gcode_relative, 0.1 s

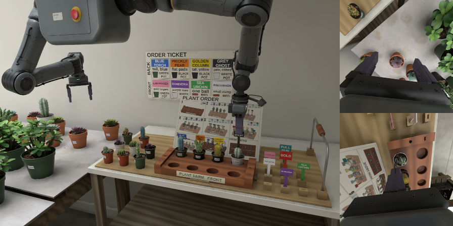R 330 -480 182, 0 0 -100, -99 -17 0, 1. L 213 347 272, 0 0 -100, -82 58 0, 94. Base. Camera -712 -786 567, 82 51 -27, 52 -85 -3

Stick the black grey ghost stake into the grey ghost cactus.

T1 G91 G1 X-0.1 Y-0.1 Z-1.9 A0.0 B0.0 C0.0 S0.0
